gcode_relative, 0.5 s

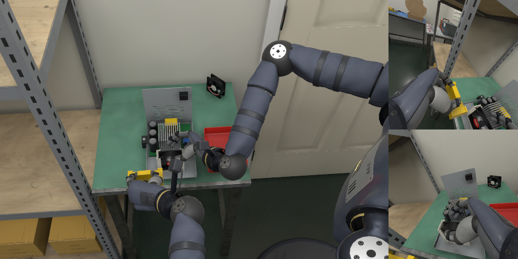R 595 21 102, 74 36 -57, 47 -88 6, 38, tips 15 20 125, 24 73 125, 6 73 125, -10 40 66, -21 39 60. L 593 153 157, 44 -68 -59, -83 -55 1, 16, tips 16 -27 124, 14 -70 125, 6 -45 63, -10 -43 56, -22 -42 51. Base. Camera 232 532 981, 30 -55 -78, -87 -49 0

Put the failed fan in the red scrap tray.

T1 G91 G1 X0.4 Y0.9 Z-18.2
T2 G91 G1 X0.0 Y0.0 Z0.0 A0.0 B0.0 C0.0 S1.1
T2 M100 (thumb) -1.0 0.2 1.3
